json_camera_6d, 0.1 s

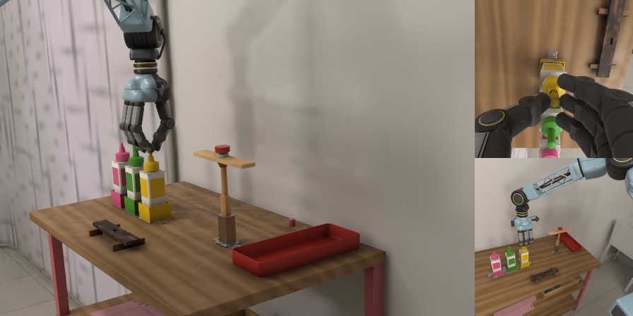R -223 -39 1752, 4 98 17, -83 12 -54, 10, tips 0 -16 176, 30 13 177, 0 17 179, -30 14 178. Camera 516, -5 -98 -21
{"arm": {"position": [-0.223, -0.039, 1.752], "rotation": [0.553, 0.122, -0.824, -0.832, 0.123, -0.541], "gripper": 0.010, "thumb": [0.000, -0.016, 0.176], "index": [0.030, 0.013, 0.177], "middle": [0.000, 0.017, 0.179], "ring": [-0.030, 0.014, 0.178]}}

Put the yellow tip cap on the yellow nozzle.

{"arm": {"position": [-0.223, -0.038, 1.753], "rotation": [0.553, 0.122, -0.824, -0.832, 0.123, -0.540], "gripper": 0.000, "thumb": [0.000, -0.013, 0.174], "index": [0.030, 0.013, 0.177], "middle": [0.000, 0.011, 0.177], "ring": [-0.030, 0.014, 0.178]}}
